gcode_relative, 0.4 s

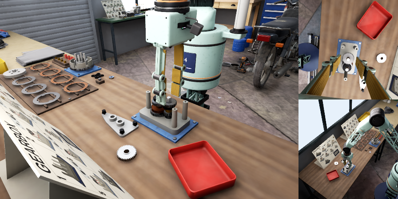R 642 284 942, 1 -2 -100, 100 0 1, 61. Base. Camera 1080 636 1245, -61 -61 -50, -69 72 -3

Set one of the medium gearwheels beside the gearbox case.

G91 G1 X0.0 Y0.6 Z-10.1 A0.2 B0.0 C0.0 S61.2
